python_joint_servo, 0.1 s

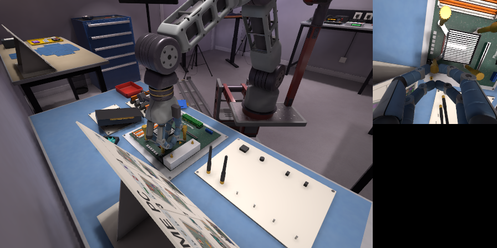R joints 45 31 85 0 64 169, 749 -432 79, 0 0 -100, -83 56 0, 11, tips 18 -14 146, 18 13 146, -18 6 143, -18 -6 143. Torso joints 260. Base. Camera 1159 -365 439, -81 -1 -59, -1 100 -1
arm.servo_j([0.788, 0.544, 1.476, 0.001, 1.122, 2.949])
arm.gripper.move(0.011)
arm.move_thumb(0.018, -0.014, 0.146)
arm.move_index(0.018, 0.013, 0.146)
arm.move_middle(-0.018, 0.006, 0.143)
arm.move_ring(-0.018, -0.006, 0.143)
torso.move(0.260)
base.move(0.000, 0.000, 0.000)

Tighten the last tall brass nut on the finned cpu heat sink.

arm.servo_j([0.788, 0.543, 1.478, 0.001, 1.121, 2.935])
arm.gripper.move(0.000)
arm.move_thumb(0.018, -0.003, 0.142)
arm.move_index(0.018, -0.002, 0.139)
arm.move_middle(-0.018, -0.002, 0.140)
arm.move_ring(-0.018, 0.003, 0.140)
